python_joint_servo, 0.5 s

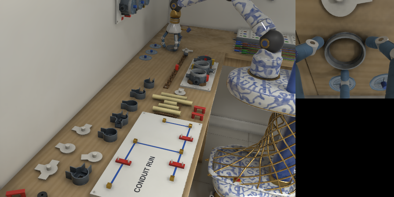R joints 38 51 25 69 -21 63 -72, 589 -240 21, 0 0 -100, 51 86 0, 81, tips 0 -48 147, 42 24 146, -42 25 147. Torso joints 490. Base. Camera 241 1546 655, 23 -84 -49, -96 -29 5
arm.servo_j([0.662, 0.894, 0.429, 1.213, -0.372, 1.108, -1.252])
arm.gripper.move(0.081)
arm.move_thumb(0.000, -0.048, 0.147)
arm.move_index(0.042, 0.024, 0.146)
arm.move_middle(-0.042, 0.025, 0.147)
torso.move(0.490)
base.move(0.000, 0.000, 0.000)

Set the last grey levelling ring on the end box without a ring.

arm.servo_j([0.662, 0.894, 0.429, 1.214, -0.372, 1.104, -1.252])
arm.gripper.move(0.054)
arm.move_thumb(0.000, -0.038, 0.147)
arm.move_index(0.034, 0.019, 0.146)
arm.move_middle(-0.033, 0.020, 0.147)
